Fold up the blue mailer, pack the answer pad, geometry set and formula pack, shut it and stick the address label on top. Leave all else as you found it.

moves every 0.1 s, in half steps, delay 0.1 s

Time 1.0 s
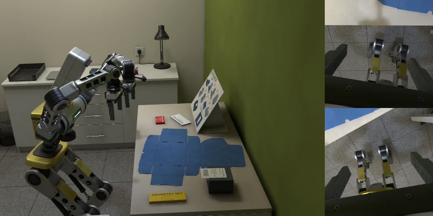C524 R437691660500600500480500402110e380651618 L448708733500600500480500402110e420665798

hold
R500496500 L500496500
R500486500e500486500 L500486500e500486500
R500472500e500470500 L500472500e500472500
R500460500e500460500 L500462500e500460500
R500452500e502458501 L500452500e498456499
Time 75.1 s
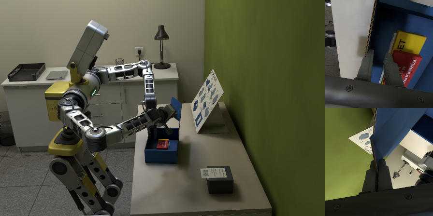C524 R510698669550532580441580505002e426682581 L478748700500600500600500491020e468668767

R506524499494498430500
R510524501494500432500
R511524499496500439500
R503510497499502479500
R487494500503502528500
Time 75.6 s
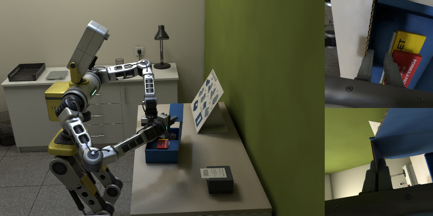C524 R511703670559502580496600500002e419708585 L478748700500600500600500491020e468667767

R479484501505502556500 L503482503497500500500
R479482501504500564500 L511446509493500502500
R482484500504500558528 L519418521490500502500
R489492501503500534500 L522414539487500503500
R491494490503500513531 L524420556487500503507
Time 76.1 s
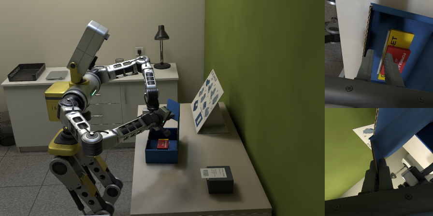C524 R506699670554527580451587504019e422685578 L481735703499600494600500491020e466663772

R478484464502500507500 L523428569487500503500
R463472438502500510506e447480469 L524434575487500503515
R456466427501500511500e436478467 L523436576487500503500e451492574
R461472431497500519500 L527438577487498503508e454490561
R472496440486506533500 L540442570487498503500
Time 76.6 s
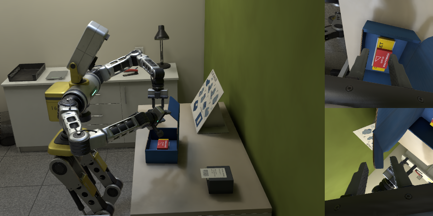C524 R498693656551531580442581505041e411681573 L488716723497598481600501491045e455659794

R485516446476514545503 L556452557487500503505
R491522448471516551500 L580466533487500503500
R497524451471516551500 L598478511487500503500
R513528459472516552500 L604486500489500501500
R530530473472516552504 L591490497492500501500
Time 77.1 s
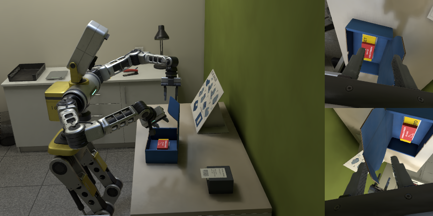C524 R494697642538567563413549500044e410672572 L508705733494595469600503491050e454660796

R543526492471516551500 L551494498494500501500
R550522503471514551500
R552520509472514549500 L503500500
R546518510474514544500
R526510506485508524500
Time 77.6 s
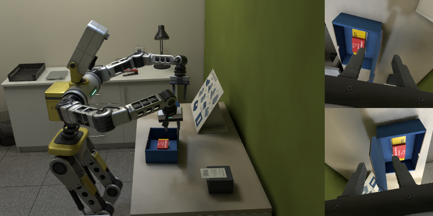C524 R507704640506592539400504507048e435664589 L517704732494594466600503491050e459661788

R506504502495502506503
hold
L498500499
hold
hold
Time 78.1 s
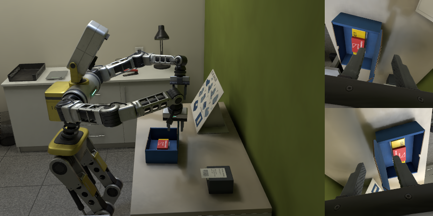C524 R509704641500594534400497509051e442662597 L517704732494594466600503491050e459661788

hold
R509530510500498500487 L501528490500498500488
R517556520500496500478 L501556480500496500478
R513554519 L500556482e507514495
R504534511500500500471 L499534489500498500472
R499514507 L498512493
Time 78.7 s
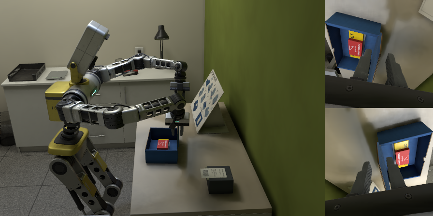C524 R511713644500594534400497507029e444666599 L517713729494594466600503493028e460663788

hold
L500506497
R497504503500504500500 L498504496500496500500
R489498501500528500500e478486474 L490500497500472500500
R477494499497556500500 L480494493502448501500
